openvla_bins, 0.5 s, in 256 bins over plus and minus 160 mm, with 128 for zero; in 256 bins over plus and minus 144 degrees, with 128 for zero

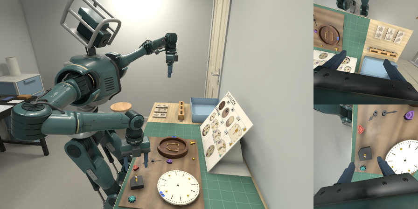R -83 248 729, 1 92 39, 97 -10 21, 67. L 85 -198 1140, 1 92 39, 13 -38 91, 110. Base. Camera 1420, -1 -92 -39

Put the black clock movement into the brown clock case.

128 142 134 128 129 129 154 128 128 128 128 128 128 255 128 128 128
